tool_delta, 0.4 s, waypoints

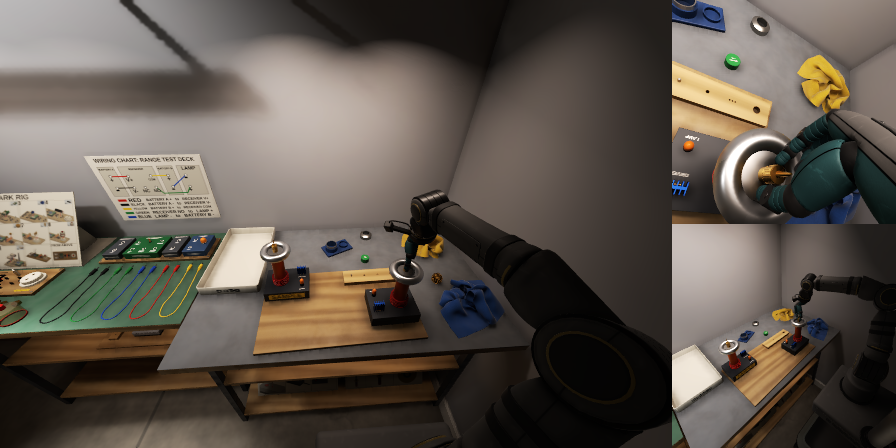R 201 448 457, -13 95 -27, 37 30 88, 14, tips 13 21 104, 13 58 105, 6 36 62. Base. Head -3 34. Camera 1512, 0 56 83, 100 0 0

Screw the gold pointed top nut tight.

R501501500497456384501t500500500i499499500m500500500 B500500500 E499500
